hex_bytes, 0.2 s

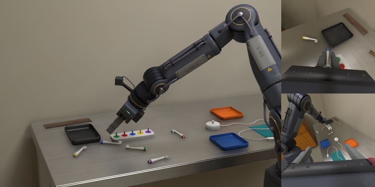R 569 312 1442, -89 45 -10, -5 13 99, 110. L -90 549 1328, -63 76 14, 22 0 98, 18. Camera 610, 0 31 95, 100 -1 0

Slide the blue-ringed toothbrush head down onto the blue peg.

8008008008008008000007F880A815800800800D61
